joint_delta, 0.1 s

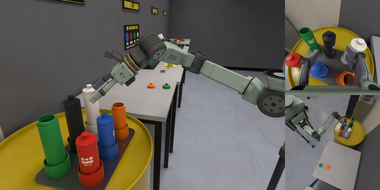R joints 12 105 -72 95 67 -75 -127, 772 410 220, 64 43 -64, 56 -83 0, 78. Torso joints 618. Base. Camera 342 811 452, 48 -79 -39, -85 -52 0

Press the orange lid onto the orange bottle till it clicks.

R576500521582514474534500 B500500500
